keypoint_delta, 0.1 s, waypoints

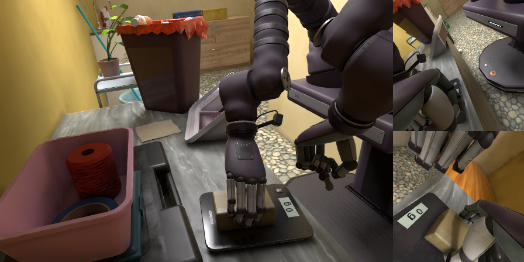R 64 399 421, -17 99 -2, 10 0 -100, 66, tips 15 1 140, 21 82 141, 4 82 141, -12 82 136, -28 81 121. L 227 340 399, 6 99 -16, 34 -17 -92, 0, tips 22 -46 90, 16 -43 141, 7 -35 80, -8 -32 70, -22 -32 63. Camera 447, -4 45 89, 100 10 0

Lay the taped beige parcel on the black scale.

R500502500502499486499499515t498521498i499488499m500493499r500498500l500500500 L499500501t500500500i500500500m500500500r500500500l500501501
